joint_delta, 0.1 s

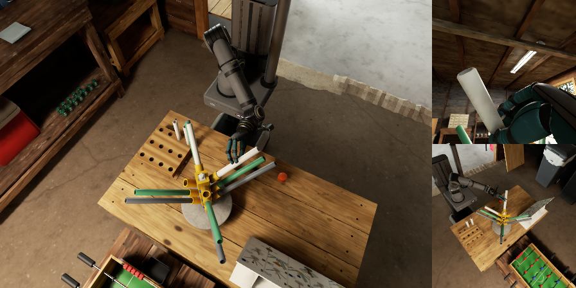R joints 12 25 61 114 37 -71 -9, 545 275 1108, 85 42 -31, 50 -49 71, 15, tips 8 24 106, 20 51 105, 3 52 107. Torso joints 477. Base. Camera 921 433 1918, -42 -27 -87, -49 87 -3

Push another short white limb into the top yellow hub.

R505513487504477500515485t505525493i498486495m501491496 B500500500
